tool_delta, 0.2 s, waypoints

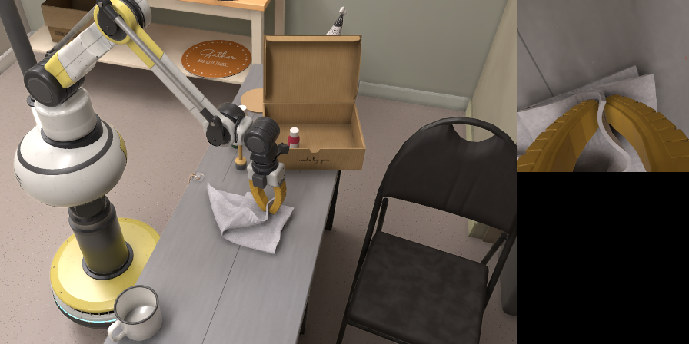R 29 1042 914, 9 100 -4, 88 -10 -46, 2. Camera 1054, 0 70 71, 100 0 0

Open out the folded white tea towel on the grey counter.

R500494502500500500501
